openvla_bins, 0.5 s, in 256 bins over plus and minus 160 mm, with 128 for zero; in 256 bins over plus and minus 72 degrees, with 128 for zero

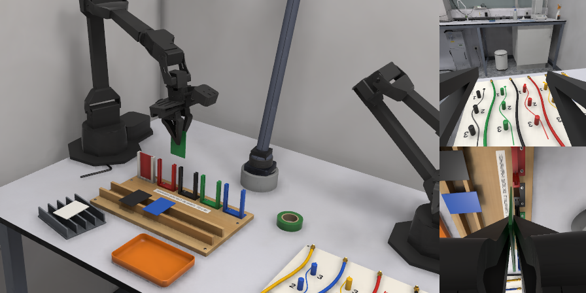R -98 -15 1353, 6 94 33, 57 -31 77, 1. L 426 128 1024, -68 37 -63, -73 -25 64, 66. Camera 720, 5 -91 -42

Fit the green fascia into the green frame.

186 148 96 127 129 126 0 128 128 128 128 128 128 255
